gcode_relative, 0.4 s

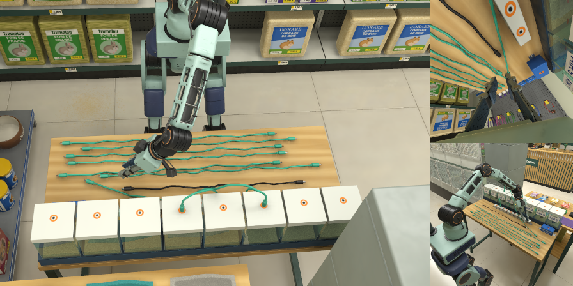R 570 -215 909, -16 -57 -81, 92 -39 9, 24. Camera 1407 -89 2280, -56 10 -82, 9 99 6

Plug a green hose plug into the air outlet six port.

G91 G1 X16.6 Y-47.5 Z-29.5 A-4.7 B7.1 C4.9 S24.2
